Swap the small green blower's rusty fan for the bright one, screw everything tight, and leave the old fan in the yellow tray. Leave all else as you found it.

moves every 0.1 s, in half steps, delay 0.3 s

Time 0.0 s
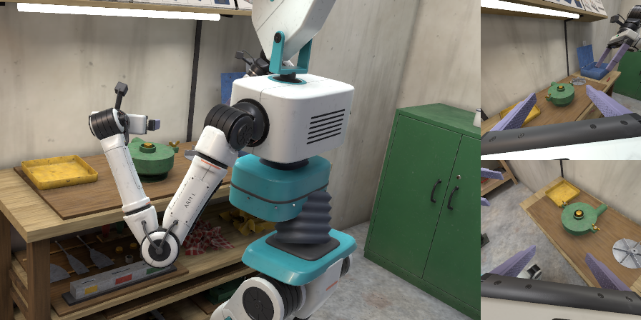C519 R493609649445583489511521597128e577591701 L436600591503525597600496498128e471645506

hold
B505500495
B518500484
B531499473
B534499470
B526499477
B512500490
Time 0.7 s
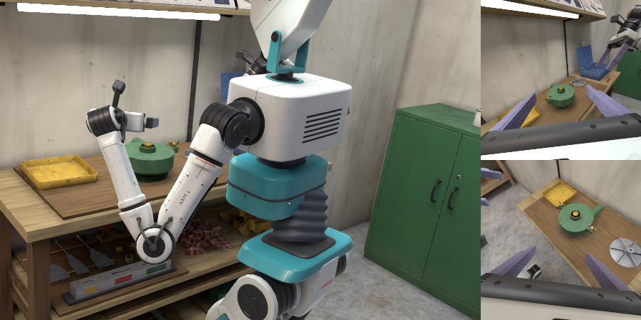C519 R492609653444583491514520597128e578591702 L433599598506525597600496495128e468645510

hold
hold
hold
hold
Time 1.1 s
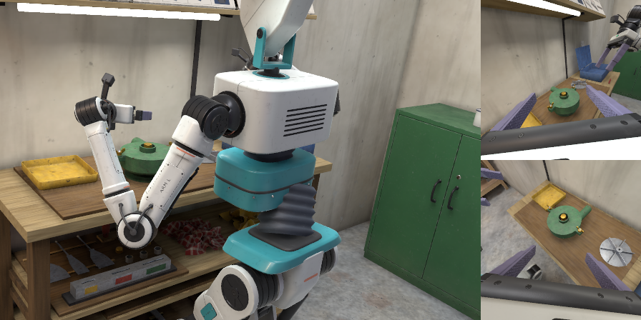C519 R489609663444583493520521596128e578591708 L428600611512526596599496489128e455645523

hold
R498500501499500498492 L502498499498502501496
R489506503493502490500 L511492501490512501500
R477512507484506480475 L521484500480522502487
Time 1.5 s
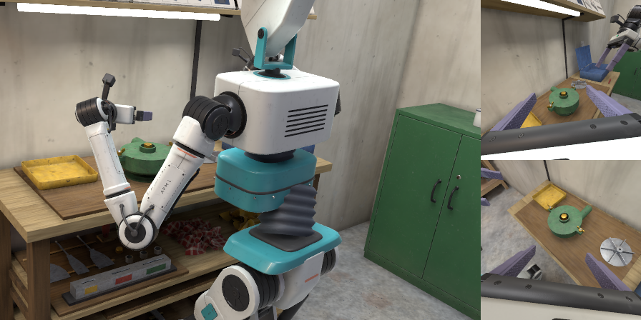C519 R490609663444583494520521596128e578591707 L428600610511525596599496489128e456645522

R464520513476514468500 L535476500465532500500
R453528518475520457482 L546468499452538493490
R445534527480526454500e403476491 L544470499451532481500
R440538537488530453483e413458488 L541478504450522467490
